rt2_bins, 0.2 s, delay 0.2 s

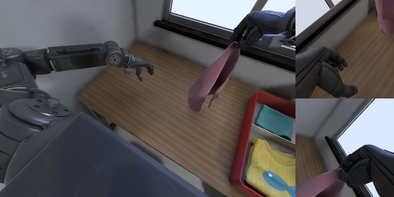R 505 2 396, 24 19 -95, 75 59 31, 0, tips 14 36 103, 19 48 106, 3 48 105, -11 41 102, -24 43 92. L 474 274 142, 6 -21 -98, -91 39 -14, 44, tips 13 -11 105, 18 -67 105, 3 -67 105, -11 -68 102, -23 -70 92. Base. Head 32 57. Camera 113 38 612, 46 29 -84, 53 -85 0

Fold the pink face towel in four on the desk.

0 128 128 128 128 128 128 255 128 128 128 128 128 128 128 128 128 128 128 128 128 128 128 128 128 128 128 128 128 116 128 128 128 128 128 128 128 128 128 128 128 128 128 128 128 128 128 128 128 128
